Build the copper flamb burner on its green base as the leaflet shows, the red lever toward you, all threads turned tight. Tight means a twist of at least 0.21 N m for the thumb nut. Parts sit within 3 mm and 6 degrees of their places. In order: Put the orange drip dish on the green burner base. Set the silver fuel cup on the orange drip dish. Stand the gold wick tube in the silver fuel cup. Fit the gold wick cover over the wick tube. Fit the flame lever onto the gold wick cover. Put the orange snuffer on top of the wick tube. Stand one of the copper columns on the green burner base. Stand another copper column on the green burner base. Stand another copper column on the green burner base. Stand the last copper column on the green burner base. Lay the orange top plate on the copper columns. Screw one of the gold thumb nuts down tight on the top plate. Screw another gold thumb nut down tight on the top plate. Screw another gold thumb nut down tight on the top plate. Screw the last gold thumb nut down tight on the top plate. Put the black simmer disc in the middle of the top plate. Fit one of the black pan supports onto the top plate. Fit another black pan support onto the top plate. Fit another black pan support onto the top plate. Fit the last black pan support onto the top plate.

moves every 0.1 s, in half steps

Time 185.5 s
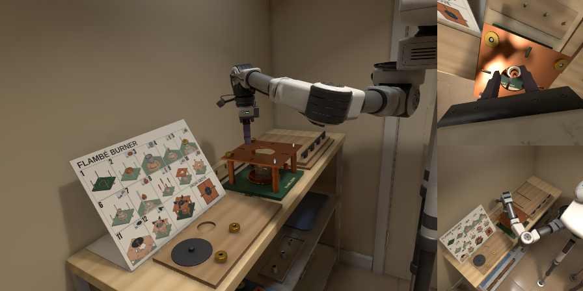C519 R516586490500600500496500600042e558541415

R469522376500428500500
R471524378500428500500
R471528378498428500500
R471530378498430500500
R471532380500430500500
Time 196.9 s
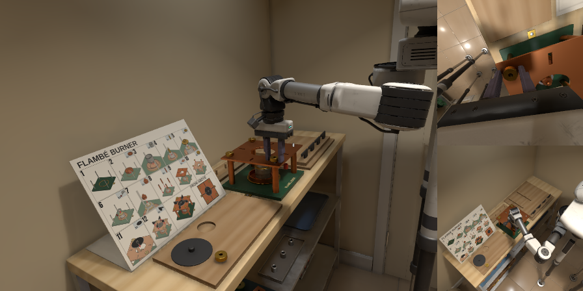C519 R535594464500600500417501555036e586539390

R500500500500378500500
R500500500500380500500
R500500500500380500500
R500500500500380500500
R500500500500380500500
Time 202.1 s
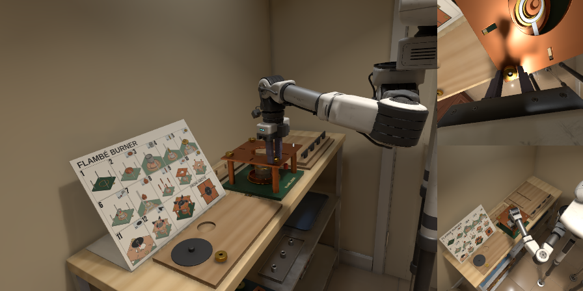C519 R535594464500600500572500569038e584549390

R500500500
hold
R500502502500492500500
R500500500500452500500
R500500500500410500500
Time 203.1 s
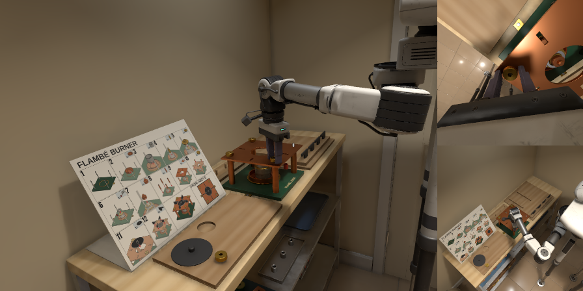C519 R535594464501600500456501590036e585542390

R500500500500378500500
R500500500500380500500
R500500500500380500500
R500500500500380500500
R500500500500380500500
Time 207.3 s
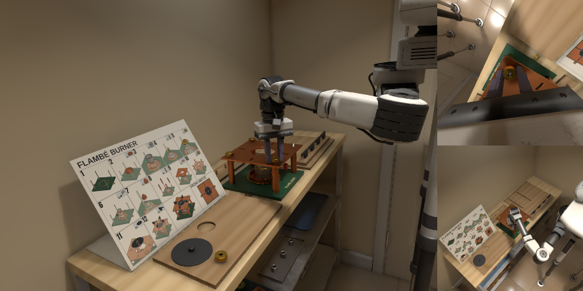C519 R535594464501600499400500493028e584547390

R500500498500622500500
R500500498500622500500e504486498
R500500498500622500500
R500500498500620500500
R500500498500620500500
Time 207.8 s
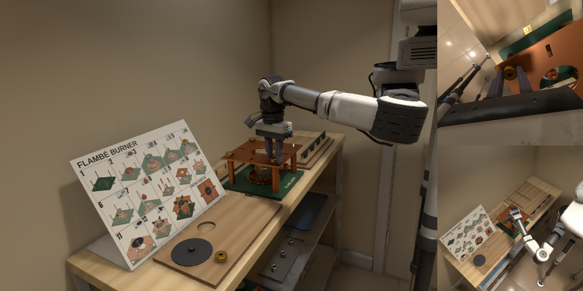C519 R535594464500600499445501584028e584548390

R500500498500620500500
R500500498500622500500e506482497
R500500498500622500500
R500500498500620500500
R500500498500612500510
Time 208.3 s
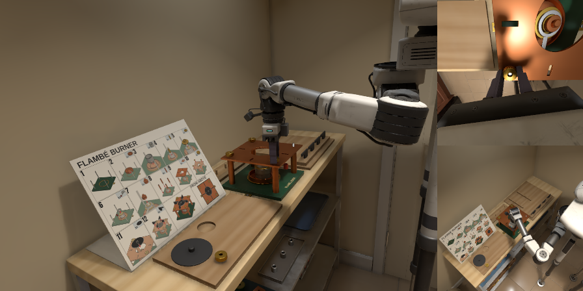C519 R535594464500600499546500589028e584548390

R500500500500574500508
hold
R500500500500506500500
hold
hold
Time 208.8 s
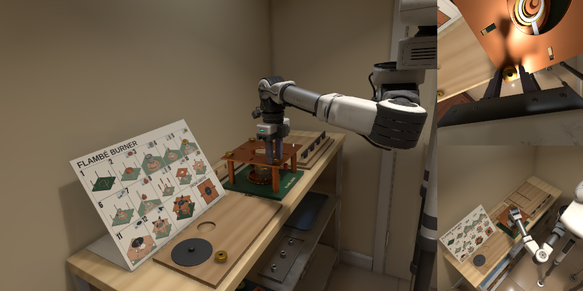C519 R535594464500600499573500569036e584550390

R500500500502492500500
R500500500502452500500
R500500500500410500500
R500500500500386500500
R500500500500380500500
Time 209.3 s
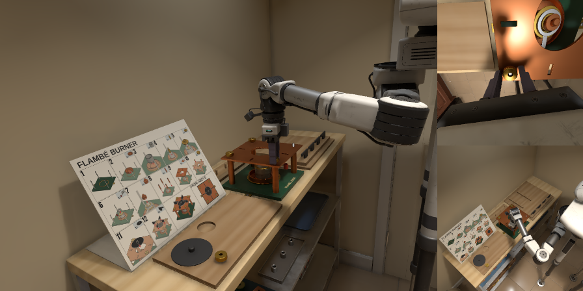C519 R535594464500600500529500596036e584547390

R500500500500378498500
R500500500500378498500
R500500500500380500500
R500500500500380500500
R500500500500380500500
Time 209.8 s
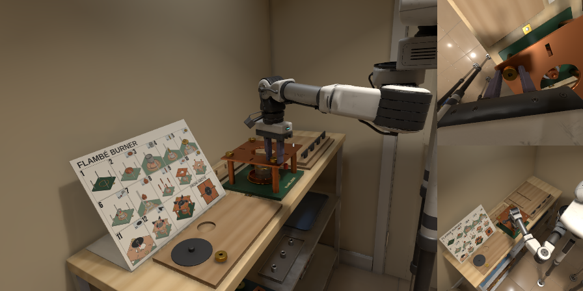C519 R535594464500600499431501572036e585541390

R500500500500380500500
R500500500500380500500
R500500500500378500500
R500500500500378500500
R500500500500380500500
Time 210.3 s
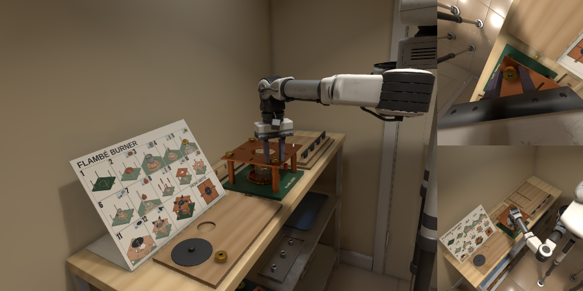C519 R535594464500600499403500475036e587533391

R500498500502380500500
R500498500500380500500
R500500500500380500500
R500500500500380500500e505470509
R500500500500380500500e502496500
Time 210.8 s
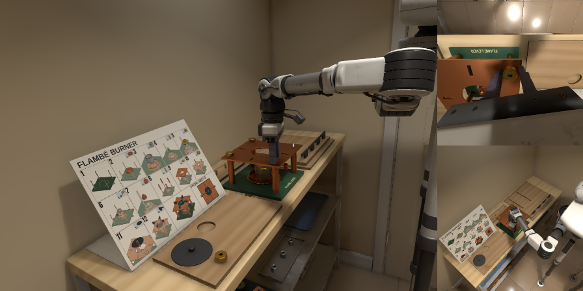C519 R535594464500600500474500403036e588524393

R500500500500380500500
R500500500500380500500e498508498
R500500500500378500500e500504498
R500502500500378500500
R500500500500380500500e500500500
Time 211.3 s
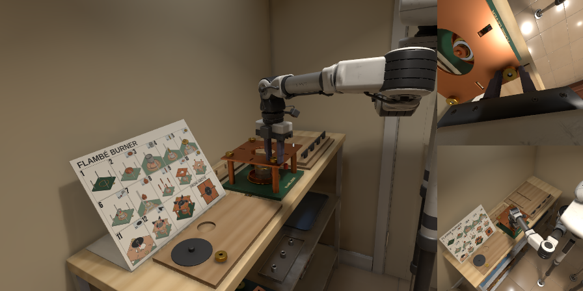C519 R535594464500600500572500430036e589524393

R500500500500380500500e498506498
R500500500500388500464
R498500500500426500500
R500500500500470500500
hold
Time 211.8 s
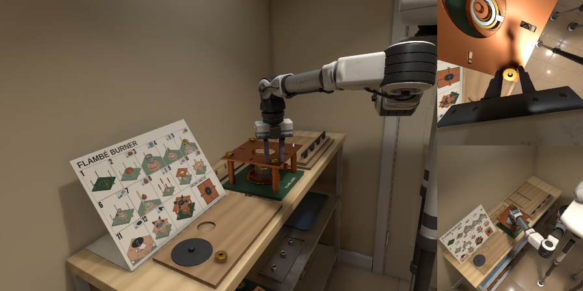C519 R535594464500600500600500498029e589522394

hold
R500500500
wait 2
R500500500500546500500
R500500500500594500500
R500500500500618500500
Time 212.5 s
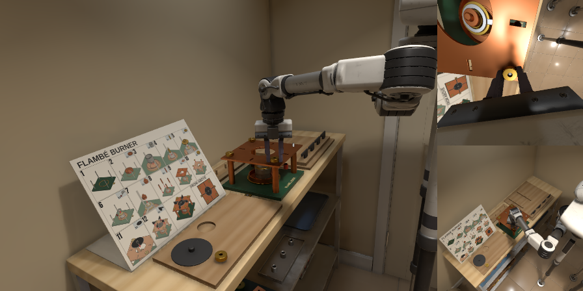C519 R535594464500600500595500467028e588525393

R500500500500620500500e493542489
R500500500500620500500
R500500500500620500500
R500500500500620500500
R500500500500620500500
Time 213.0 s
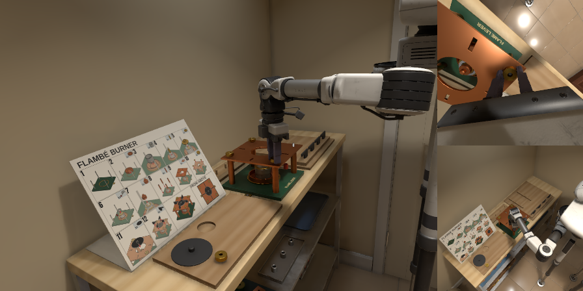C519 R535594464500600500519500402028e587534391

R500500498500620500500
R500500498500620500500
R500500498500620500500
R500500498500620500500
R500500498500622500500
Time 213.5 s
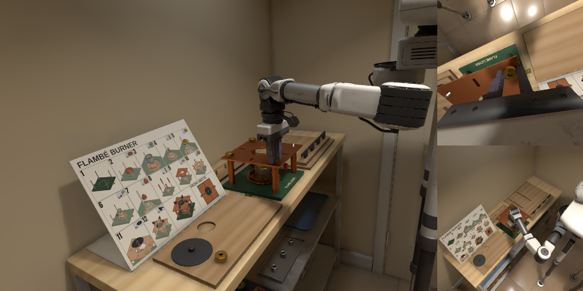C519 R535594464501600500424500435028e585541390

R500500498500622500500e496530498
R500500498500620500500
R500500498500620500500
R500500498500620500500
R500500498502620500500
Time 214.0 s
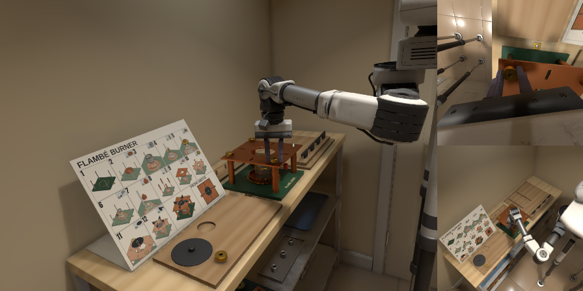C519 R535595464501600499406501535028e584547390

R500500498502620500500
R500500498500620500500e504494496
R500500498500620502500e506484497
R500500498500620502500
R500500498500620502500
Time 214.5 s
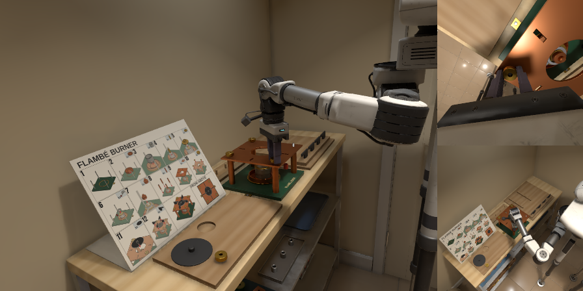C519 R535595464500600500484500599028e584548390

R500500498500620500500
R500500498500620500500
R500500498500614500510
R500500498500574500508
R500500498500530500500
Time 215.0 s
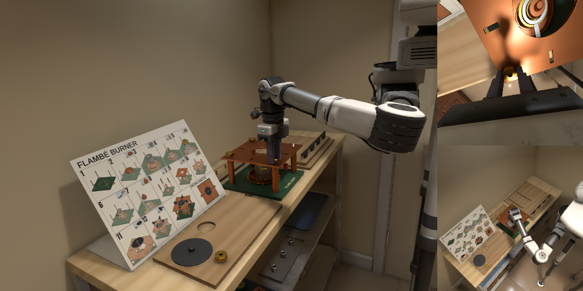C519 R535595464500600500570500571028e583552390

hold
hold
hold
R500500502500492500500
R500500502500452500500
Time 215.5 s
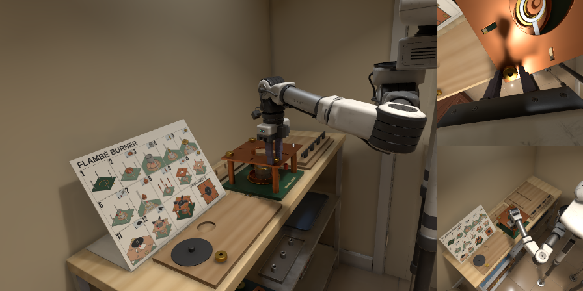C519 R535595464500600500570500571036e584552390

R500500500500408500500
R500500500500384500500
R500500500500380500500
R500500500500378500500
R500500500500378500500
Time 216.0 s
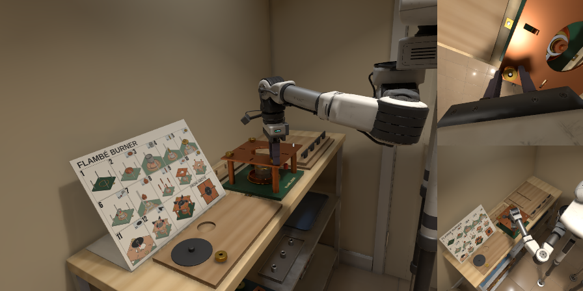C519 R535595464500600499495501600036e584547390

R500500500500378500500
R500500500502378500500
R500500500502376500500
R500500500500378500500
R500500500500378498500
